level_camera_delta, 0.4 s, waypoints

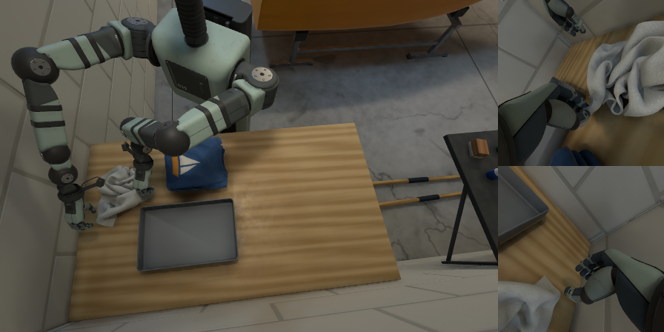R -524 870 126, 0 100 -4, -7 -4 -100, 33, tips 13 17 105, 17 62 105, 3 63 105, -10 63 102. L -370 919 256, -1 100 -1, 23 1 97, 0, tips 12 -38 102, 18 -49 104, 3 -50 104, -11 -47 102. Base. Camera 982, 3 94 35, 100 -3 0

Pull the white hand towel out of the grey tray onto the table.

R500500500500500500501t500501500i500501500m500501500r500501500 L501395518503521499500t502492497i499507497m500501500r500500500 B500500500
